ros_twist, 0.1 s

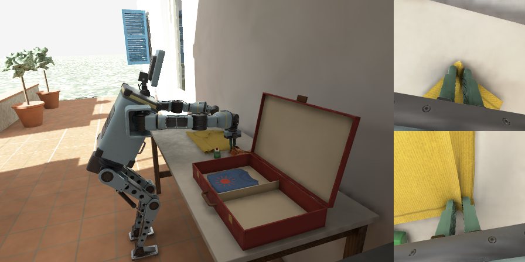R 679 -216 815, 2 -1 -100, 100 0 2, 13. L 798 139 817, 51 -1 -86, -2 -100 0, 12. Base. Camera -63 -1702 1480, 29 90 -31, 95 -32 -3

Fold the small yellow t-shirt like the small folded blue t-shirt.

right_twist: {linear: {x: -0.009, y: -0.004, z: 0.005}, angular: {x: -0.04, y: 0.01, z: 0.02}}
right_gripper: {position: 0.009}
left_twist: {linear: {x: 0.000, y: 0.000, z: 0.000}, angular: {x: 0.00, y: 0.00, z: 0.00}}
left_gripper: {position: 0.010}
cmd_vel: {linear: {x: 0.000, y: 0.000}, angular: {z: 0.00}}
